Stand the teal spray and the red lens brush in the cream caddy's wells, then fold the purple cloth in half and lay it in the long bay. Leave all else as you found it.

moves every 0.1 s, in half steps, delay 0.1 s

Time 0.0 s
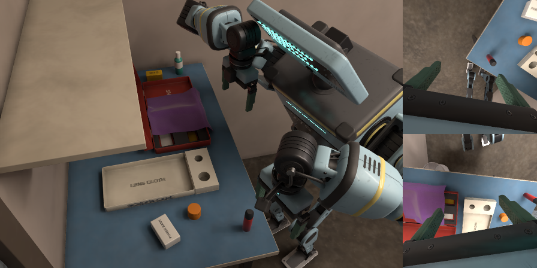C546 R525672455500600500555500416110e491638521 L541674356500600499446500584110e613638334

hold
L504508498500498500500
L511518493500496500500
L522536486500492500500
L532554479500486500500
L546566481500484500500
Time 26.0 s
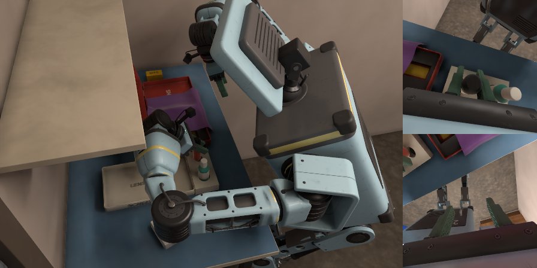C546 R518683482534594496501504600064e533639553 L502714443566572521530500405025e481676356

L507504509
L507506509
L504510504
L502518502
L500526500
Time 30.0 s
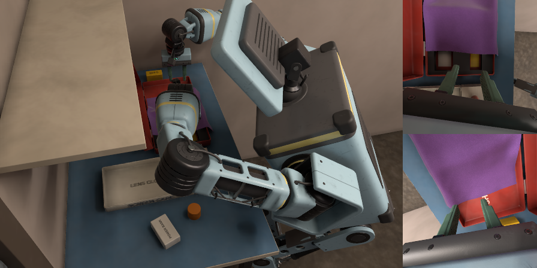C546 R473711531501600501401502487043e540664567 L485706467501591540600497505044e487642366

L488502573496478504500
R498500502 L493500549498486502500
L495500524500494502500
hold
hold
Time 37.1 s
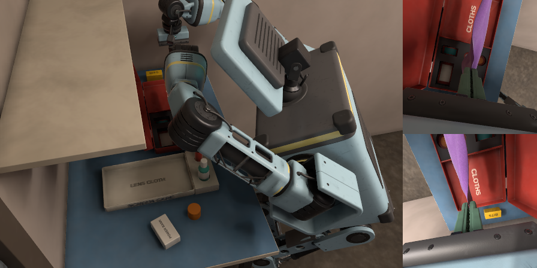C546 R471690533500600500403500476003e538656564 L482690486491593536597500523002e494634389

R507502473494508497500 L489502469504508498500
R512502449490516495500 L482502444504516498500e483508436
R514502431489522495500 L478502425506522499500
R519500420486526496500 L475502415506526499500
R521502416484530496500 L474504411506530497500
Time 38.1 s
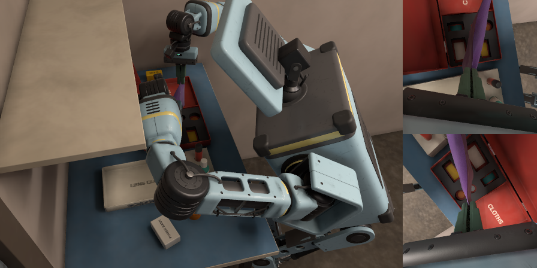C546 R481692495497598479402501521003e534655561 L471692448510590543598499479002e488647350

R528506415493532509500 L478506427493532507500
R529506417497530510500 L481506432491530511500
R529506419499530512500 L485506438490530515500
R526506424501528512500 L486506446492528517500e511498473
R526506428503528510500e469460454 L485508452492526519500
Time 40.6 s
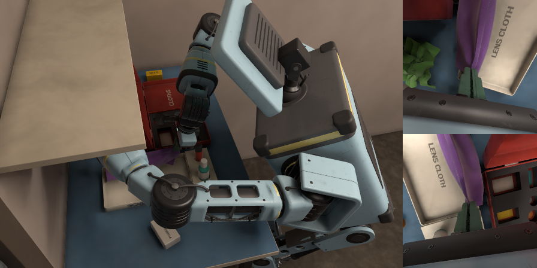C546 R478715438473595513477481595003e505643507 L431715427501598521523520405002e482664358

R511542455494502485500 L513542455492502483500
R511536455494502485500 L513538455494502485500
R511532453493502487500 L511532453494502485500
R511530453493502487500 L511530451494502485500
R511528453493500487500 L513528453493502487500
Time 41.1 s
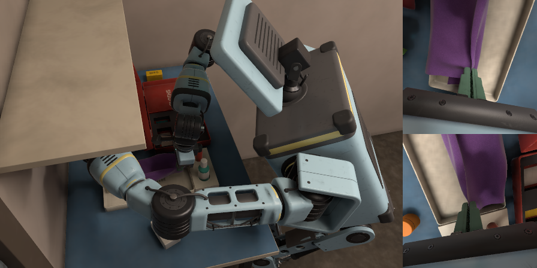C546 R481726425488599507477490597003e500654496 L435726414517597514523510403002e482670353

R511528453493500487500 L511526453493500487500
R509524459495500489500 L511524459495500487500
R506518466495500491500 L507520469497500490500e503506490
R504510482 L504510482
R502504496
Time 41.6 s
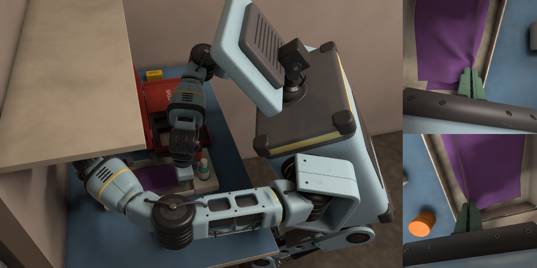C546 R483731415497600503477496597003e499661488 L437731404526596511524504403002e483672350

hold
R500500500
R500500500500500500513 L500500500500500500514
R500496500 L500498500
R500494500 L500494500
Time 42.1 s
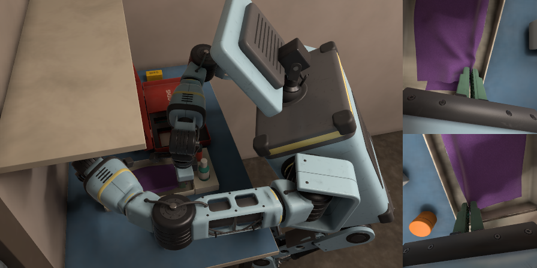C546 R483731415496600503476497597016e499661489 L437731404526596511524504403016e483672350

R500492500 L500492500
R500492500500500500504 L500492500500500500504
R500484500e504482500 L500486500498502500500
R500476500502500500508e504480496 L502476500498502500508
R504462502e506474503 L504462502
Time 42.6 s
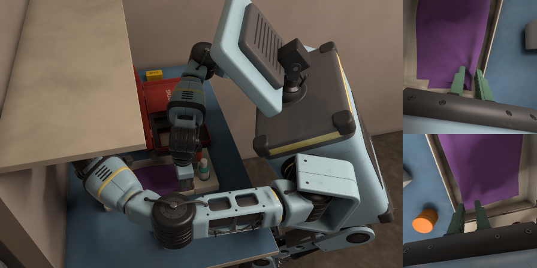C546 R483728415496600503476496597026e499659489 L437728404526596510523503403027e483671350

R506450505500500502515e505474509 L506450505502500500515
R511440511e508466519 L511440511502498502500
R516434520502498502519 L518434518502496502519
R519428526502496502500 L524426523
R521426528502496502517 L525426527502498500517e506462503
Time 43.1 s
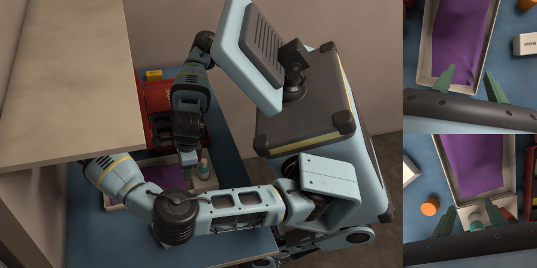C546 R486713418494600504476495597061e501651492 L440713407525596511524505403061e484665349

R521432528502496502500 L525432527502496500500e508462501
R519440526502498502506 L522440523502496500506
R514456520502498502500 L516456516
R509470511 L511470511500500500500
R504486504 L505486507
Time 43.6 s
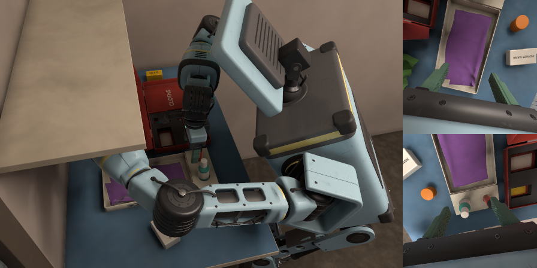C546 R490698425492600505473493596079e505641499 L446698413524596513526506404080e485656349

hold
hold
hold
hold
hold
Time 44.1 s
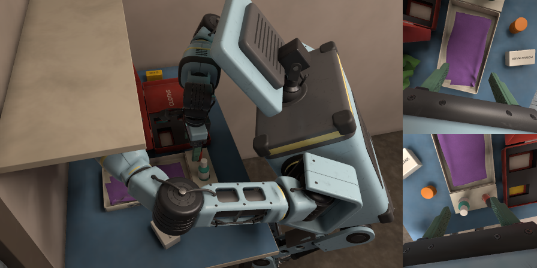C546 R491696425492600505473493596079e505640499 L446697413524596513526506404080e485655350

hold
hold
hold
hold
hold
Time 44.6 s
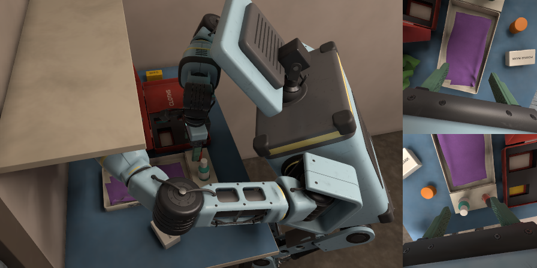C546 R491697425492600505473493596079e505640499 L446697413524596513526506404080e485655350

done
